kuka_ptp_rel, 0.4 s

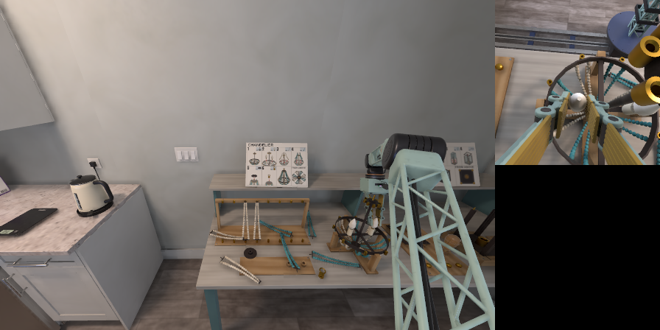R joints 30 64 55 -11 84 -23, 777 -516 201, -43 3 -90, 7 100 0, 31. Torso joints 166. Base. Camera 73 209 881, 91 -1 -42, -1 -100 0

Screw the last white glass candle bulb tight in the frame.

PTP_REL {A1 5.46, A2 1.47, A3 -3.48, A4 14.01, A5 3.50, A6 28.59}
GRIP(27.2)
